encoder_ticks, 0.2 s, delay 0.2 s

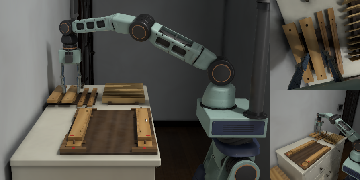R joints 9 58 -24 42 20 82 64, 668 -208 44, 0 0 -100, -100 -1 0, 52. Torso joints 409. Base. Camera 397 1505 480, -1 -97 -25, -100 1 1
2155,2709,1775,2530,2277,2984,2778,52,409,0,0,2048

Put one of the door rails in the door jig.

2154,2709,1778,2552,2280,2961,2773,52,409,0,0,2048
